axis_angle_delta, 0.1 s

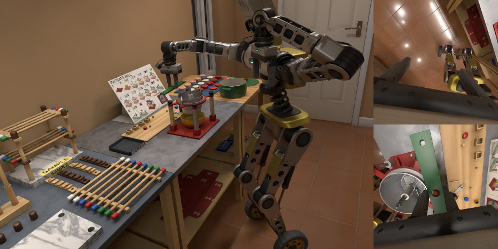R 458 -273 245, 0 -1 -100, 69 -72 0, 32. L 240 299 391, 0 0 -100, -8 -100 0, 110. Base. Camera 762 1197 709, -21 -88 -43, -95 28 -10

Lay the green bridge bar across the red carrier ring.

right position: -3.1 2.5 3.1; rotation: 0.70 -0.08 -0.71 0.7; gripper: 2.2
left position: 0.0 0.0 0.0
base: 0.0 0.0 0.0
